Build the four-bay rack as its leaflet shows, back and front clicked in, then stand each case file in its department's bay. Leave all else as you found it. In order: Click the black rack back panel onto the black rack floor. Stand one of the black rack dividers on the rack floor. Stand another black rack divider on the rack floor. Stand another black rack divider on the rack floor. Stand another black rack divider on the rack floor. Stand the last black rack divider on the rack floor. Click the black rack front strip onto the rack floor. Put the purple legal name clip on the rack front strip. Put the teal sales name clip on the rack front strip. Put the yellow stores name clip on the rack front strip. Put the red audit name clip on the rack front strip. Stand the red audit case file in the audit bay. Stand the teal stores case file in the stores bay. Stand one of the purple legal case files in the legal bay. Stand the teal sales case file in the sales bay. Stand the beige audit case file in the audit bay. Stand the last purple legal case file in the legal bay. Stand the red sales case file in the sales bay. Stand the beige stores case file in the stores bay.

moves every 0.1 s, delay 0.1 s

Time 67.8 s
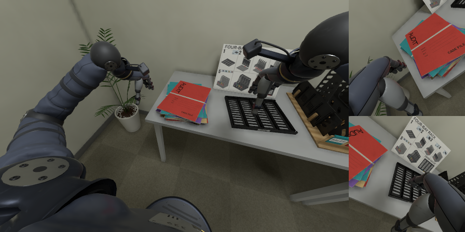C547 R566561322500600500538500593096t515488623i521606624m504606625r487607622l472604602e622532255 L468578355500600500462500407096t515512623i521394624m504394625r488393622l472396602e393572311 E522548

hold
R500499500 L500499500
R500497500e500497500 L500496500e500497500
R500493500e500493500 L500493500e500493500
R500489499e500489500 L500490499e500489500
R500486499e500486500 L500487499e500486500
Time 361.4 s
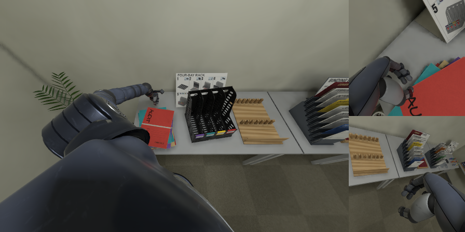C557 R649577250494600494572509569022t515528624i523565625m506565625r490540566l478539560e619550160 L462690401500596472484472405003t516458620i523440624m506440623r490460564l479461558e425594330 E543557

L500515500t499517505i501492502
Lm500497501
hold
L499500500
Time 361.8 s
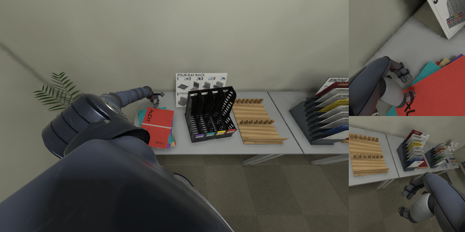C557 R649577250494600494572509569022t515528624i523565625m506565625r490540566l478539560e619550160 L462695401500596472484473405026t515474625i524433626m506433625r490460566l479461560e430599330 E543557

hold
hold
L501502491
L502504483
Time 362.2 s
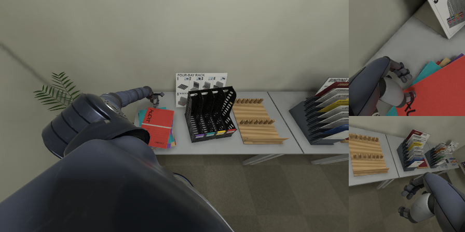C557 R649577250494600494572509569022t515528624i523565625m506565625r490540566l478539560e619550160 L462695401500596473484473405026t515474625i524433626m506433625r490460566l479461560e431599330 E543557

L501504480
L501503482
L501502489e493496499
hold
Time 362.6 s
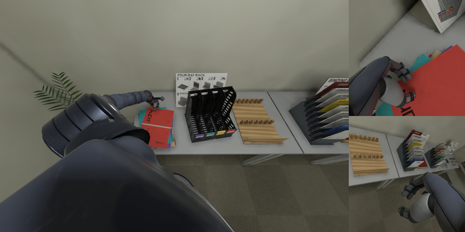C557 R649577250494600494572509569022t515528624i523565625m506565625r490540566l478539560e619550160 L463697393500596473484473405026t515474625i524433626m506433625r490460566l479461560e425598327 E543557

L500500500499499500500
hold
hold
L500500500
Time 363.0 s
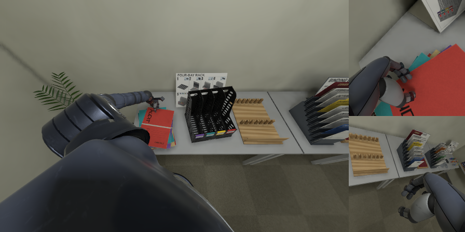C557 R649577250494600494572509569022t515528624i523565625m506565625r490540566l478539560e619550160 L463697392500596472485472405026t515474625i524433626m506433625r490460566l479461560e424597327 E543557

L500502500
L500505500
L500506500
L500505501
